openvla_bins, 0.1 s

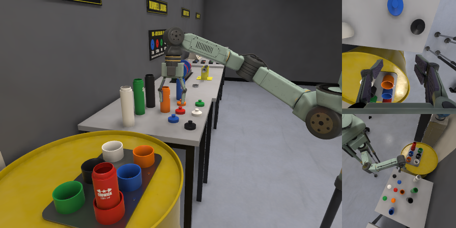R 5 -62 887, -2 96 27, 99 6 -14, 78. Base. Camera 452, 0 -92 -39

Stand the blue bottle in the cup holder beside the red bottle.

132 118 144 139 121 125 166 128 128 128
